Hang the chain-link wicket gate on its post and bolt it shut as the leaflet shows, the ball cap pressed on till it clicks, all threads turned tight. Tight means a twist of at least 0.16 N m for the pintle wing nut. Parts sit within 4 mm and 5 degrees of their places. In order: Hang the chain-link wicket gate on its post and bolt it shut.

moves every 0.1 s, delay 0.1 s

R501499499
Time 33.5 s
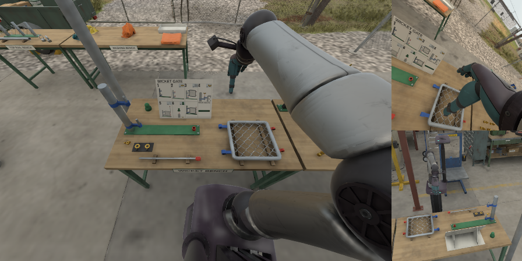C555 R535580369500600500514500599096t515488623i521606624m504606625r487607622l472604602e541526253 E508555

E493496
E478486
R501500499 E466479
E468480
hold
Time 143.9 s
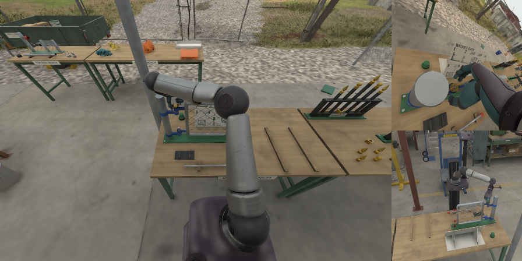C550 R469623405500600500560500580047t514516624i524578625m506579625r490540563l479539557e525559327 E500550

R499487499501499500500m500499500r500500502
R498479499501496500500r500500502
R499472499501492500500
R500468499500487500500l500500501
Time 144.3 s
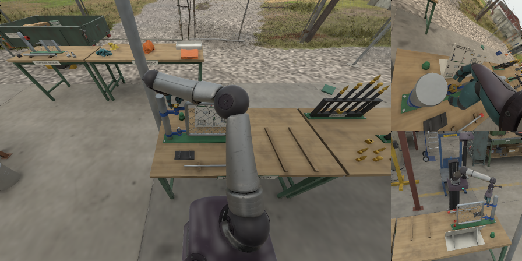C550 R468619405500600500558500581046t514516624i524577625m506577625r490540566l478539559e525557326 E500550

R501468500500484500500
R501474499500485500500
R501481499500488500500
hold
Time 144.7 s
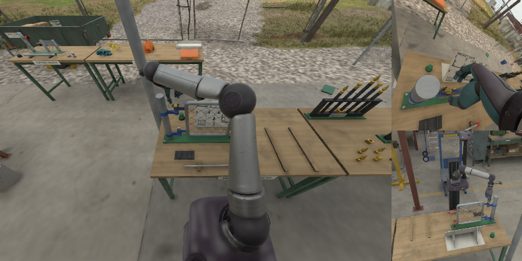C550 R468610405500600500545500589046t514516624i524577625m506577625r490540566l478539560e529554323 E500550

hold
hold
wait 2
R502497499
R502493499e500494499
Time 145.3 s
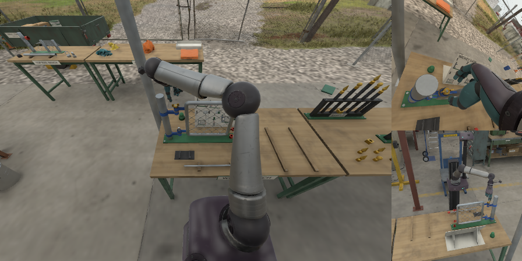C550 R468609405500600500541500591046t514516624i524577625m506577625r490540566l478539560e529554323 E500550

R502487499e500488499
R501481499e499482499
R501476498e499477500
R501471499e500474500
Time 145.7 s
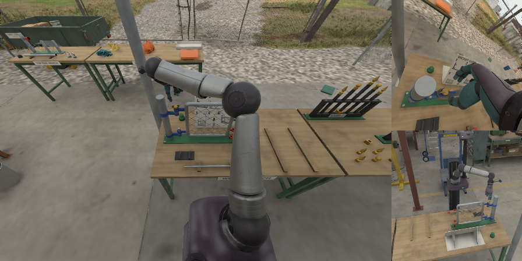C550 R468608405500600500541500591046t514516624i524577625m506577625r490540566l478539560e529553323 E500550

R501465499e500471500
R501463499e500470500
R501464499e499469500
R501467499e500469500
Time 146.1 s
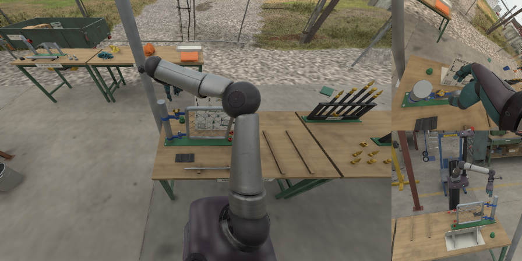C550 R468607405500600500541500591046t514516624i524577625m506577625r490540566l478539560e529552323 E500550

R501469499e500470500
R502469499e500470500
R502469499e500471500
R502468498e500471500
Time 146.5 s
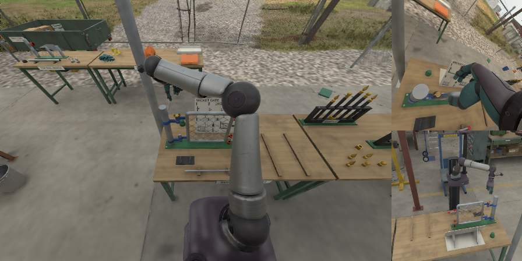C550 R468607405500600500541500591046t514516624i524577625m506577625r490540566l478539560e529552322 E500550

R501470498e500472500
R501470498e500472500
R501471499e500472501
R501470499e500471501
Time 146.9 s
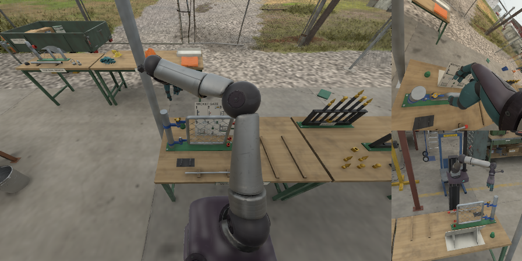C550 R468607405500600500541500591046t514516624i524577625m506577625r490540566l478539560e529552322 E500550

R501468499e500470501
R502468499e500470500
R502469499e500471500
R502471499e500471500
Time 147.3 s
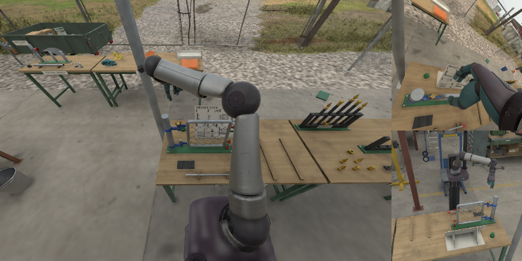C550 R468607405500600500541500591046t514516624i524577625m506577625r490540566l478539560e529552322 E500550

R501470499e500471500
R501470498e500471501
R501469498e500471500
R501470498e500471500
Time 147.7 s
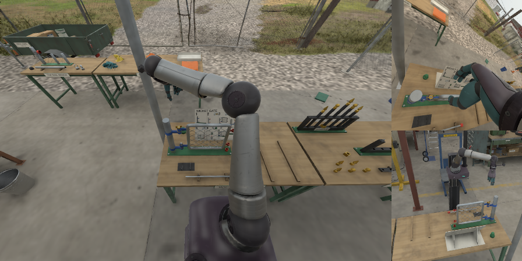C550 R468607405500600500541500591046t514516624i524577625m506577625r490540566l478539560e529552322 E500550

R502471499e500471501
R501474499e500471501
R502479499e501476501
R502486498e501484501
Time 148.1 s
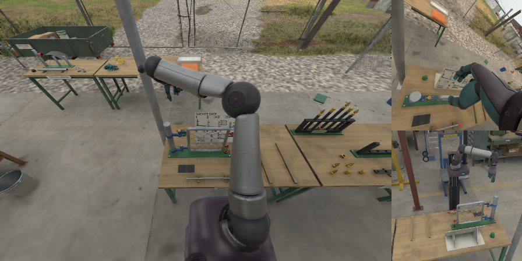C550 R468608405500600500541500591046t514516624i524577625m506577625r490540566l478539560e529552323 E500550

R502492498e500492501
hold
hold
hold
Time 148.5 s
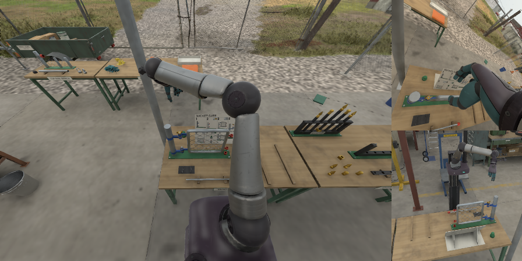C550 R468609405500600500541500591046t514516624i524577625m506577625r490540566l478539560e530553323 E500550

hold
Rt500497501i499505501m499494498
Rt501488502i497515502m499482487
Rt501478501i495523500m499470469
Rt500477498i494521497m500476460
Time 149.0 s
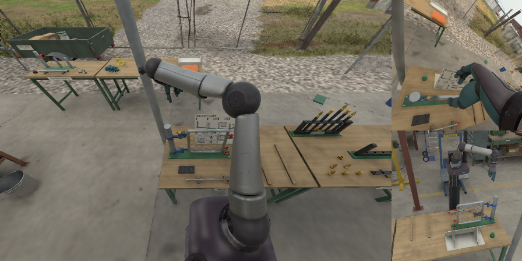C550 R468609405500600500541500591057t515503626i521593627m505556610r490540566l478539560e529553323 E500550

Rt500484497i495512496m501487469
Rm501496481
Rt500497499m501499491
hold
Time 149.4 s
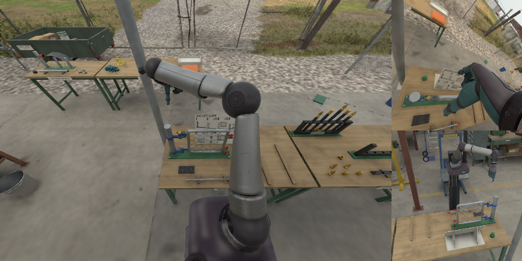C550 R468609405500600500541500591070t515488623i516601625m506543576r490540566l478539560e529553323 E500550

R501500498t500506501i499494500
R502503494t500517501i499489500
R505508489500499501500t500516501
R510517481500499502500t500513500i500495498
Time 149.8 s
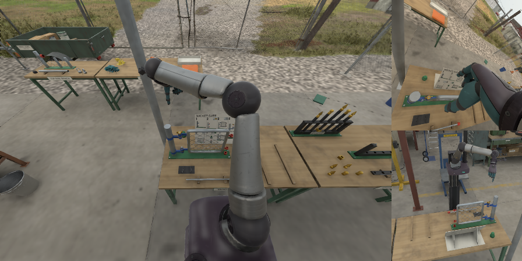C550 R468610404500600500541500591050t515502624i515590626m507544574r490540566l478539560e530553322 E500550

R518527475500498503500t500513500i500492499
R527538470500498505500t500513500i500488500
R534546468500497507500t500505500i500492500
R540551468500496510500t501510499i501489499m500500499r500500499l501500499
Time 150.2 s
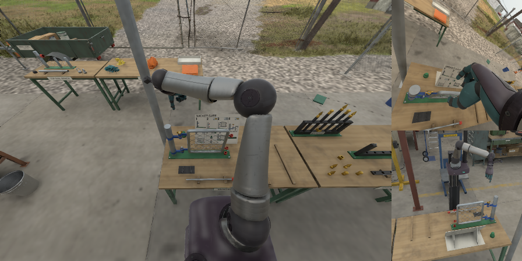C550 R475620396495600501538501592031t515515624i515579625m507544574r490540566l478539560e539548317 E500550

R543554469499496511500t500502500i500496500m499500500r499500500l501500500
R545554472499495511500t500502500r500500501
R546554473499495511500t500511498i501487498m500500499r500500499l500500499
R547554475499495511500t500499500i500501500m501500500r501500500l500500501
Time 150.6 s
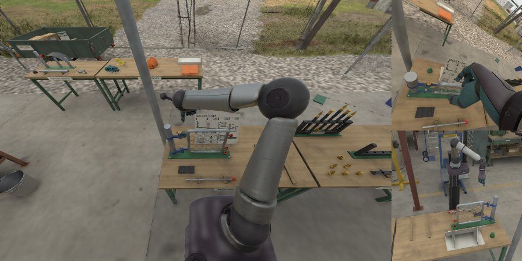C550 R487637387484599500533506594022t515521624i515572625m506544574r490540566l479539559e551545311 E500550

R548554475499496512500i500503500m500500501l500500501
R548554476499496512500i499507501m500500501r500500501l500500501
R548554476498496512500
R547554476498496511500l500500499
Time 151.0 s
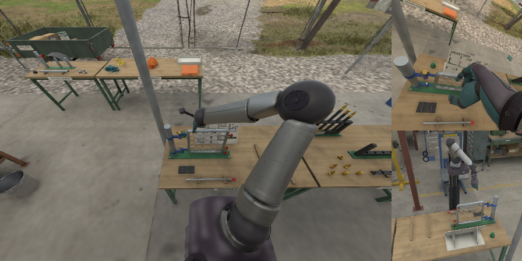C550 R502655380472596498528510596026t515518624i515575625m506544574r490540566l479539560e560545308 E500550

R547555477498496511500e543524507
R548555477498496511500e560538509
R548556477498496512500e576553506
R548555478498496512500e583563498
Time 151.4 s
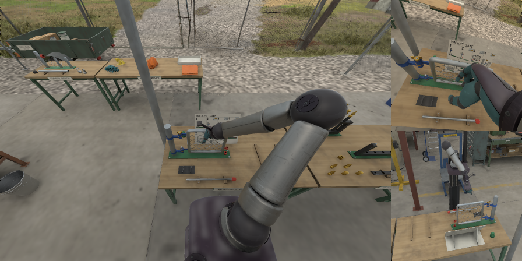C550 R516672373460592494522516596027t515518624i515575625m506544574r490540566l478539559e577555311 E500550

R547554479498496511500e580568489
R547554480498496511500
R547554480498497510500
R547555480498497511500
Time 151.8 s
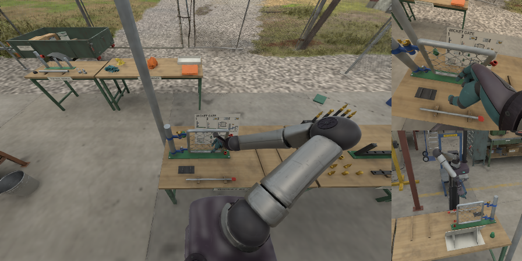C550 R530689367449586490516521597027t515518624i515575625m506544574r490540566l478539559e600576306 E500550

R547556480497497510500
R547556481497497510500
R547556481497497510500
R547556482497498510500
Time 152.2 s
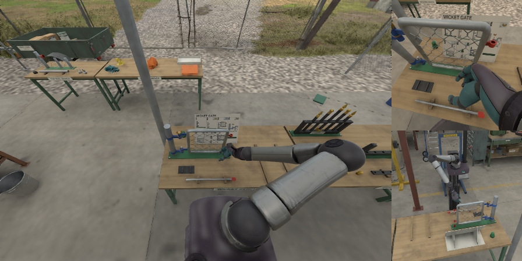C550 R545707361440579486510525596027t515518624i515575625m506544574r490540566l478539559e612592299 E500550

R547556482497498510500
R547556482496498510500
R546557483496498510500
R546557483496498509500e502546504
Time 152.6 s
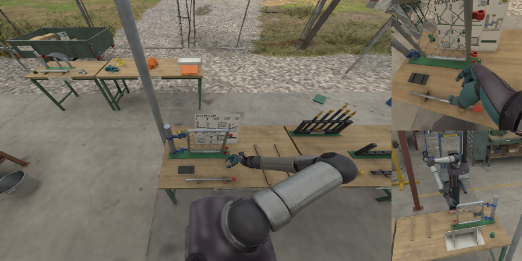C550 R559725356432571481505530595027t515518624i515575625m506544574r490540566l478539559e616607297 E500550

R546557484496498508500
R545557485497498507500
R543556486498499505500
R539553488499499503500
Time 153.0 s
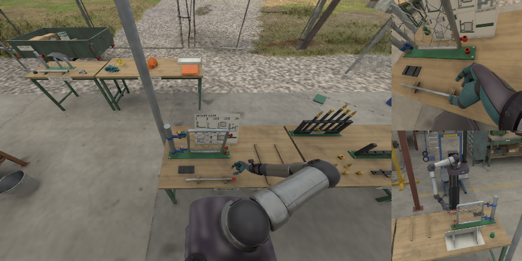C550 R573742351426564477500534594027t515518624i515575625m506544574r490540566l478539559e615623298 E500550

R533547490
R525536493
R516525496
R509514498
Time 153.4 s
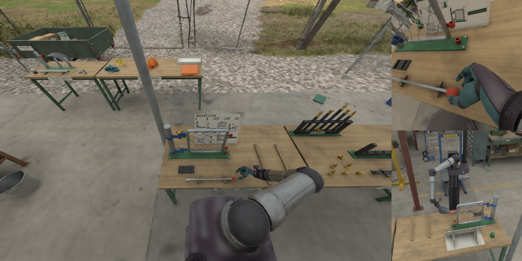C550 R583756349425562477499534594027t515518624i515575625m506544574r490540566l478539559e613636298 E500550

hold
hold
hold
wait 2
R499499499
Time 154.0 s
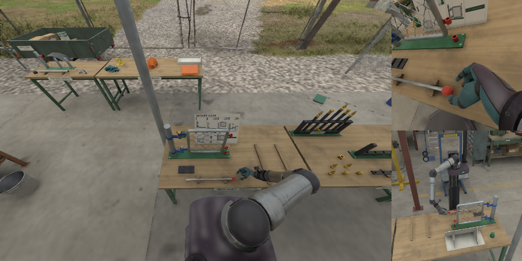C550 R584757349426563477499534594027t515518624i515575625m506544574r490540566l478539559e612638298 E500550

R498499499
R498499500
R498499500
hold
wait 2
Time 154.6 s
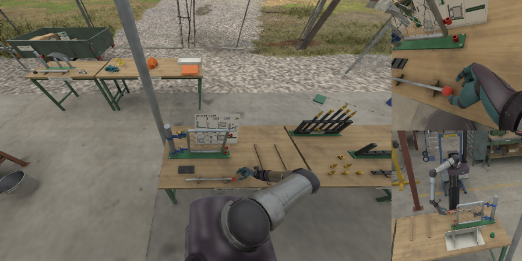C550 R584757349426563477499534594027t515518624i515575625m506544574r490540566l478539559e612638298 E500550

R497500498
R495502497
R491505495500501500500
R488508493
R485510493
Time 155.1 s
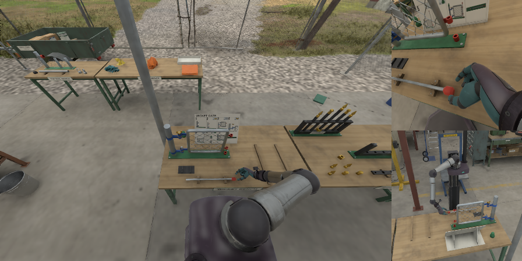C550 R581759348426563477500534594027t515518624i515575625m506544574r490540566l478539559e612639298 E500550

R484512493
R485511494
R487510495
R490507496
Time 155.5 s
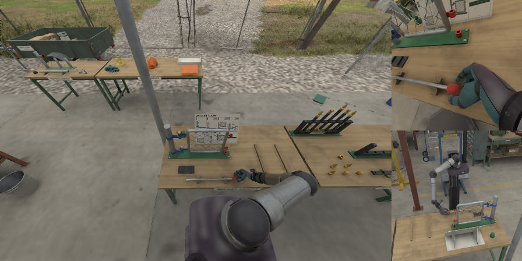C550 R577762346425563477500534594027t515518624i515575625m506544574r490540566l478539559e612642297 E500550

R492505497
hold
hold
hold
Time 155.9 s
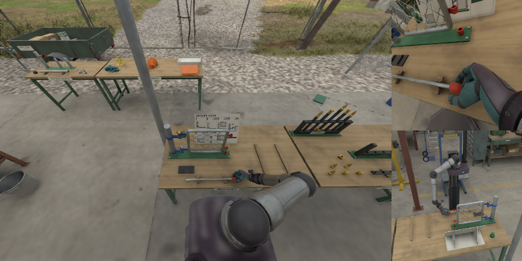C550 R575764346425563477500534594027t515518624i515575625m506544574r490540566l478539559e611643297 E500550

hold
Rt500505500i500495500
hold
Rt500505500i500495500
Rt500504500i500495500
Rt500503500i500495500
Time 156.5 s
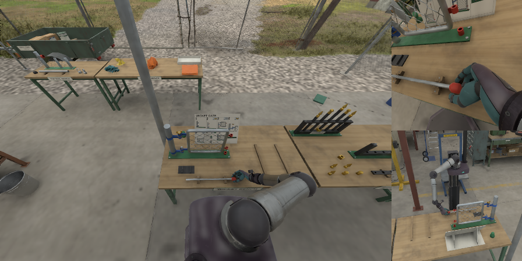C550 R575764346425563477500534594019t515523624i515570625m506544574r490540566l478539559e611643297 E500550

Rt500503500i500495500
Rt500504500i500495500
Ri500497500
Rt500506499i501492498r500500499
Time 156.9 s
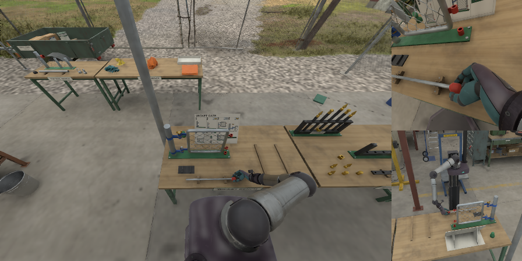C550 R575764346425563477500534594013t515526625i515566626m506544574r490540566l478539559e611643297 E500550

Rt502522493i504477491m500500497r500500497l500500498
Rt504535485i507465483l501500497
Rt504539482i507462480m500500497r500500497
R499497499t505539482i508462480m500500497r500500497l501501497
R499495499500500499500m500500497r500500497
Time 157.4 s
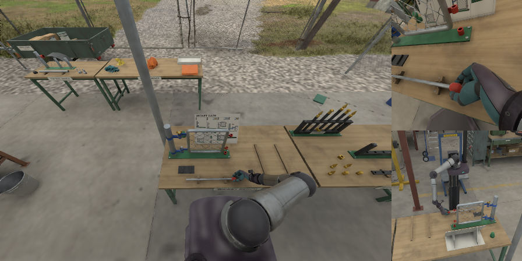C550 R575764346426563477500534594010t515529624i515564625m507544570r490540562l479539556e611643296 E500550

R498490499500500497500i508461479m500500497r500500497l500501498
R498484499500500494500t504538482m500500497r500500497l500500498
R496477499500500492500
R494471499500500490500m500500497r500501498l500501498
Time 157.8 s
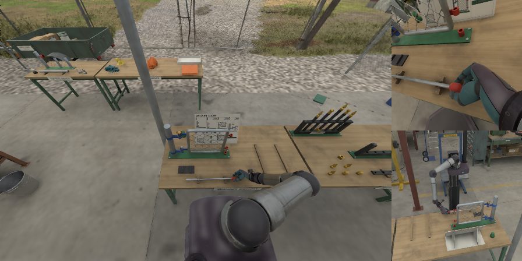C550 R575760345429566477502534594010t515529624i515564625m507544567r490540559l479540553e613638296 E500550

R492464500500500488500
R490456499500500486500t505538482m500500497r499501498
R487451499500500484500
R485447498500499483500m500501498r500501499l500501499
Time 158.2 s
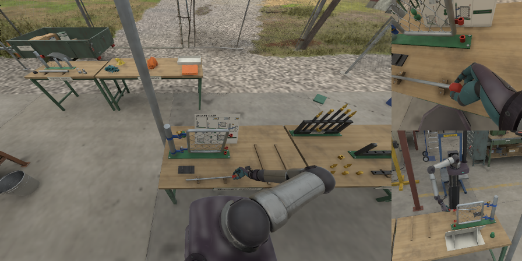C550 R573748346439576477507534594010t515529624i515564625m507544563r490541557l478541552e616622295 E500550

R482446499500499483500
R479445498500499483500
R477446499500500484500r499501499
R474447498500500484500
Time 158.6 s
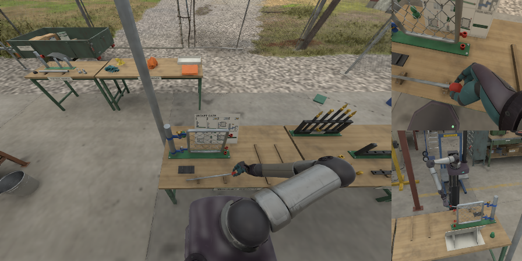C550 R568732346454586477513532594011t515529624i515564625m507545562r490542556l478542551e615603296 E500550

R473449498500500484500e481448513
R470450498500500484500
R468451499500500484500
R466452499500499483500
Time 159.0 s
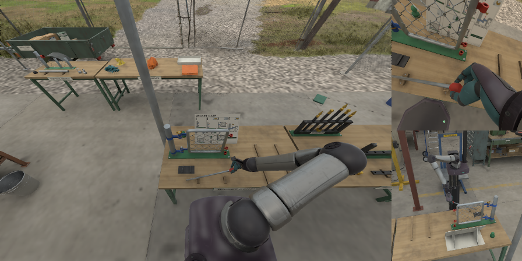C550 R560717346470593477518529594011t515529624i515564625m507545562r489542556l478542551e609587301 E500550

R464454499500499483500e455450530
R463456498500499483500
R461457498500500484500
R460459498500500484500
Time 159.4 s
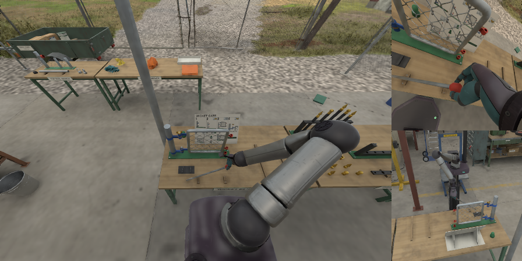C550 R549703346488597477523525594011t515529624i515564625m507545562r489542556l478542551e594571310 E500550

R457461498500500484500e434461525
R456463498500500483500e434467522
R454465498500500483500
R453467498500500483500
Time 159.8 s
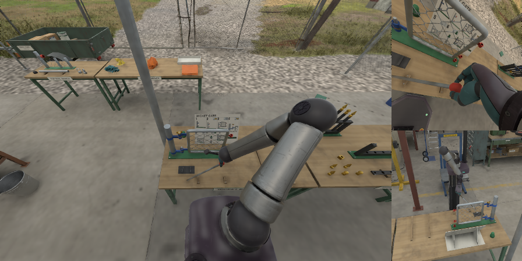C550 R537691346506597477527520594011t515529624i515564625m507545562r489542556l478542551e574560318 E500550

R451469498500500483500
R450471498500500483500
R449474498500500483500e444500518
R448477498500500484500
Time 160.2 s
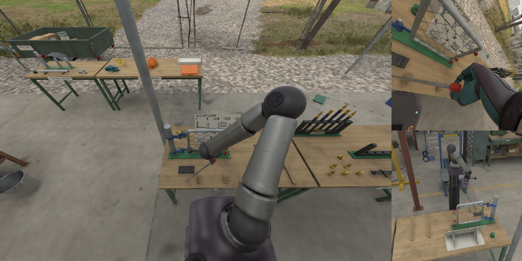C550 R522682346524594478531515594011t515529624i515564625m507545562r489542556l478542551e554556323 E500550

R448480498500500484500
R448482498500500484500
R449485498499500484500
R450488497499500485500
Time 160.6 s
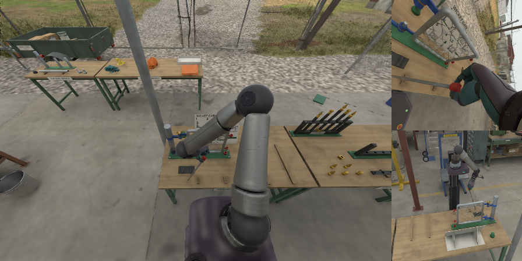C550 R506676346540589477533509594011t516529624i515564625m507545562r489542556l478542551e537560329 E500550

R452491497500500485500
R454493498500500486500
R458495498500500487500
R463497498500500489500
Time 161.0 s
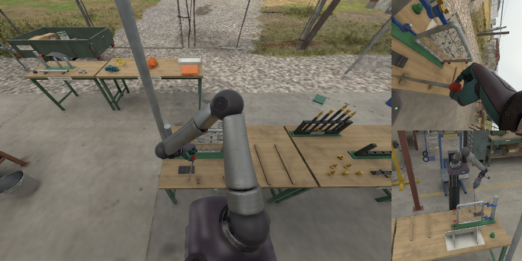C550 R492673345554581477534504594011t516529624i515564625m507545562r489542556l478542551e520566332 E500550

R469497498500500491500
R475496499501500493500
R481492499500500495500
R487487499
